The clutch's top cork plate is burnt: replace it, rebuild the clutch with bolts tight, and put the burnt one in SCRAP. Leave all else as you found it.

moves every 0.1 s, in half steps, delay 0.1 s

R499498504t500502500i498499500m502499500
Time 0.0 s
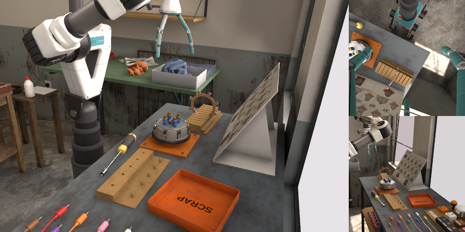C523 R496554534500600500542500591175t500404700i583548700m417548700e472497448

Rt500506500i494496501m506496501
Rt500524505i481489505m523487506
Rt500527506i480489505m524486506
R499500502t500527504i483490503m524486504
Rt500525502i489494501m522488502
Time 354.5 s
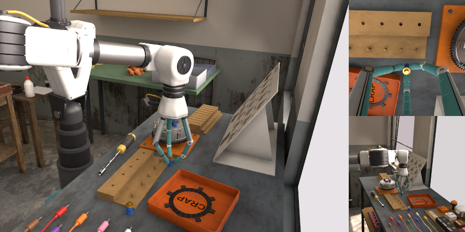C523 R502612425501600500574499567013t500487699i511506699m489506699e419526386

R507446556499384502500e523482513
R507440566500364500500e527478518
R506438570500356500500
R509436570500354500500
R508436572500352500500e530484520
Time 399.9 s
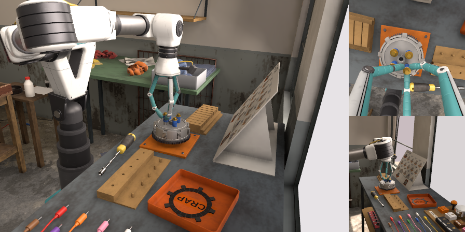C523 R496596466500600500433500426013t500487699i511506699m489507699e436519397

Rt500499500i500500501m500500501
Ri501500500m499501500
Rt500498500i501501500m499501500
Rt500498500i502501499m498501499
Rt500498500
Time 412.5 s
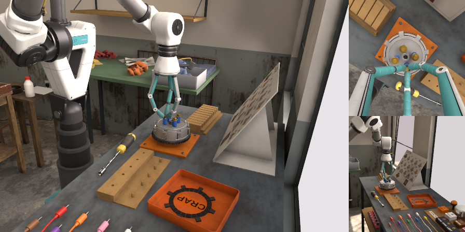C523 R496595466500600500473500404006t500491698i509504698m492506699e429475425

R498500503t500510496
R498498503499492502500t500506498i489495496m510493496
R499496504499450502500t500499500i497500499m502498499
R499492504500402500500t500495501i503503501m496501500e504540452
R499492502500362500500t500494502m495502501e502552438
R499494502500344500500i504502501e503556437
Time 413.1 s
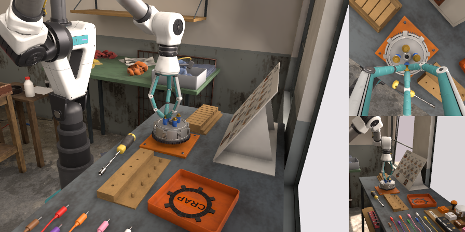C523 R496595467499600500493500400009t500489698i509506699m491506699e430477422

R499496502500340500500i502501501
R500498503500338500500e508560448
R499498502500338500500
R499498502500338500500e506554459
R498498503500338500500
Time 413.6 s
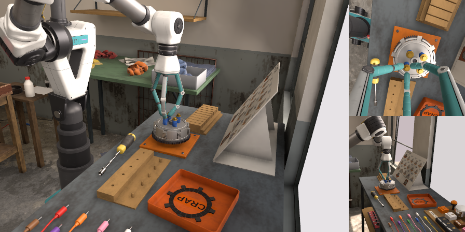C523 R496594466500600500585500448017t500485700i513508700m487508700e431488411

R499498504500338500500e507550468
R499500504499338502500
R500500503499338502500e505544474
R499498502499338502500
R499498502500338500500e503542477
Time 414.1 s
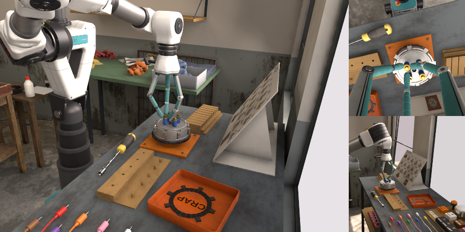C523 R496594466500600500584500554017t500485700i513508700m487508700e433498405

R498498503500338500500
R500498503500338500500e505542481
R500498503500338500500
R500498503500338500500e505536486
R498498503500338500500
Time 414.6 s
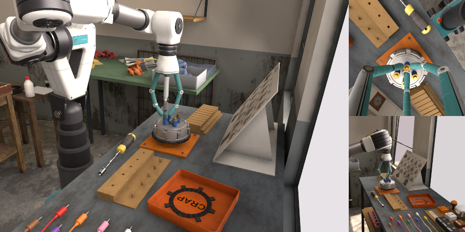C523 R496594466500600500488500599017t500485700i513508700m487508700e434506401

R498498503500338500500e504534488
R498500503500338500500
R500498503500338500500e505532491
R500498503500338500500
R499498504500338500500e503526492
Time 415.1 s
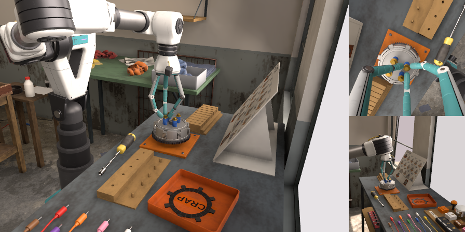C523 R496595466500600500405500532017t500485700i513508700m487508700e435513399

R498504503500338500500
R499506502500346500500
R499508502498388499500
hold
R499500504500476500500
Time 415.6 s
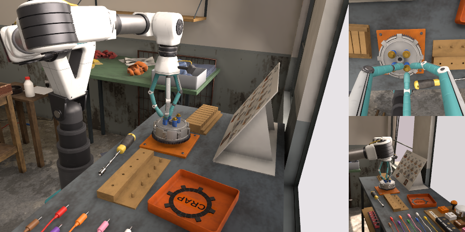C523 R496595466500600500426500433017t500485700i513508700m487508700e436519397

Rm501499500
R500498503500498500500
hold
R499498502
Rt500506500i495497500
Rt500506498i492496497m508496497
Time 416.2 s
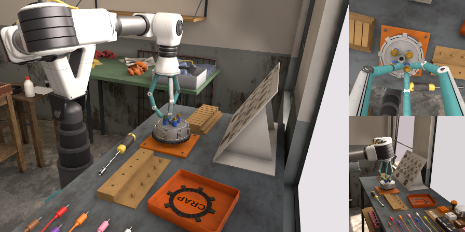C523 R496596466500600500433500426017t500485700i513508700m487507700e436520397

Rt500510496i488493495m513492495
R498498503m513492495
R498500503500526500500t500505499i494496498m507496498e497492500
R500500503500574500500t500506498i492496497m509495497
R500500503500620500500t500507498i490495497m510494497e495478504
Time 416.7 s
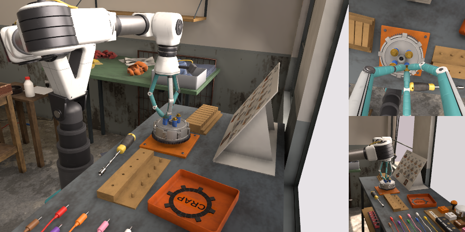C523 R496595466500600500432500427007t500490698i509505698m491505698e436520397

R499500502500650500500t500508497i489494495m511493495
R499500502500660500500t500509497i487493495m513492495e490472503
R498500503500662500500t500510496i486492494m514491494
R499500504500662500500t500511496i485492493m515491493e494468508
R499500504500662500500
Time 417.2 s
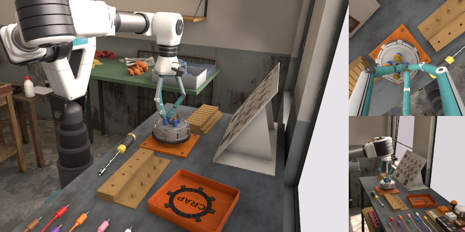C523 R496595466500600500401500512007t500491698i509505698m491505699e435515398

R499500504500662500500e492470507
R499500504500662500500
R499500504500662500500e493468509
R500500503500662500500
R500500503500662500500e493466512
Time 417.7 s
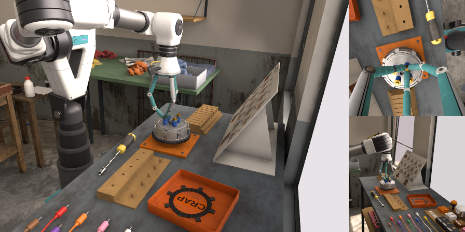C523 R496595466500600500467500595006t500491698i509505698m492505698e434508400

R500500503500662500500
R500500503500662500500e492464514
R500500503498664499500
R500500503500664500500e493460519
R500500503498662499500
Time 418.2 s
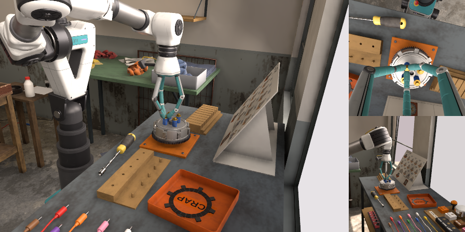C523 R496595466500600500571500570006t500491698i509505698m492505698e433501403

R500500503500662500500e492456524
R500500503500662500500
R500500503500662500500e491454528
R500500503498662499500
R500500503498662499500e492450537
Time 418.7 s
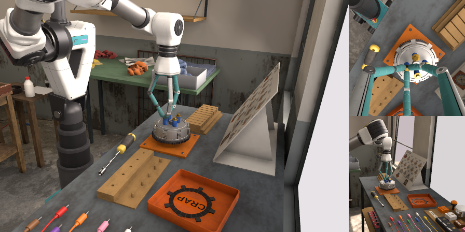C523 R496595466500600500594500466006t500491698i508505698m491505698e432492409

R500502503498662499500
R499502502500662500500e493446545
R499502502500662500500
R499500502500636500500
R499500502498588499500
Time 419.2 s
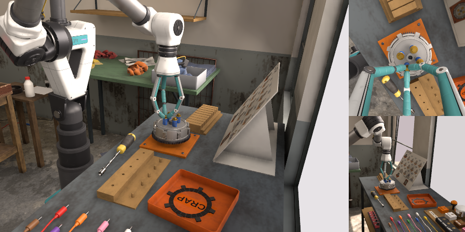C523 R496595466500600500511500401006t500491698i509505698m492505698e431481417

hold
Rt500509497i487492494m514492494
Rt500510497i485491494m515491494
R499500502500500500500
hold
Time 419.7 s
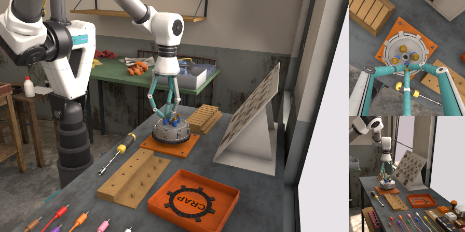C523 R496595466500600500472500404006t500491698i509505698m492505698e430477421

Rt500507498i490494496m511494496
R499498502500490500500t500499500i498499499m502499499
R500494503500450500500t500495502i503502501m497502501e500518480
R500492503500400500500t500495502i504503501m496503501
R499492502500362500500t500496501i505503501m496503501e504550450
R499494502500344500500t500499500e506558446
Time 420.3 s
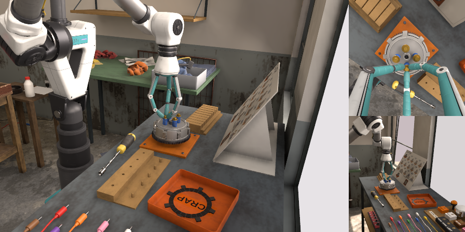C523 R496595466500600500493500400013t500486700i511506699m489506699e430479419

R499496502500340500500i501500500m499500500
R499498504500338500500i499499500e507556455
R499498504500338500500
R499498504500338500500
R499498502500338500500e507550468
